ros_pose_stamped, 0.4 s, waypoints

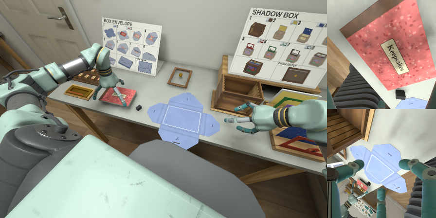R 488 -93 118, 19 58 -79, -95 -10 -31, 73, tips 0 -44 146, 39 22 147, -39 22 147. L 381 510 48, -8 -2 -100, 97 24 -8, 142, tips 0 103 131, 88 -51 134, -90 -52 133. Base. Head 29 53. Camera 90 37 581, 52 29 -80, 48 -88 0
right_pose: {position: {x: 0.4884, y: -0.0927, z: 0.1182}, orientation: {x: -0.733, y: 0.597, z: 0.116, w: 0.304}}
right_gripper: {position: 0.0732}
right_thumb: {thumb_x: 0.0000, thumb_y: -0.0443, thumb_z: 0.1462}
right_index: {index_x: 0.0388, index_y: 0.0223, index_z: 0.1465}
right_middle: {middle_x: -0.0388, middle_y: 0.0223, middle_z: 0.1465}
left_pose: {position: {x: 0.3811, y: 0.5101, z: 0.0478}, orientation: {x: -0.617, y: -0.786, z: 0.032, w: 0.025}}
left_gripper: {position: 0.1421}
left_thumb: {thumb_x: 0.0000, thumb_y: 0.1035, thumb_z: 0.1313}
left_index: {index_x: 0.0883, index_y: -0.0510, index_z: 0.1339}
left_middle: {middle_x: -0.0895, middle_y: -0.0517, middle_z: 0.1330}
base: {forward: 0.0000, left: 0.0000, turn_left: 0.000}
head: {pan: 0.501, tilt: 0.932}

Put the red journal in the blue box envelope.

right_pose: {position: {x: 0.4883, y: -0.0927, z: 0.1183}, orientation: {x: -0.733, y: 0.597, z: 0.116, w: 0.304}}
right_gripper: {position: 0.0736}
right_thumb: {thumb_x: 0.0000, thumb_y: -0.0446, thumb_z: 0.1462}
right_index: {index_x: 0.0387, index_y: 0.0221, index_z: 0.1461}
right_middle: {middle_x: -0.0387, middle_y: 0.0221, middle_z: 0.1461}
left_pose: {position: {x: 0.3808, y: 0.5100, z: 0.0292}, orientation: {x: -0.618, y: -0.785, z: 0.030, w: 0.024}}
left_thumb: {thumb_x: 0.0000, thumb_y: 0.1022, thumb_z: 0.1326}
left_index: {index_x: 0.0887, index_y: -0.0510, index_z: 0.1331}
left_middle: {middle_x: -0.0888, middle_y: -0.0516, middle_z: 0.1336}
base: {forward: -0.0002, left: 0.0001, turn_left: 0.000}
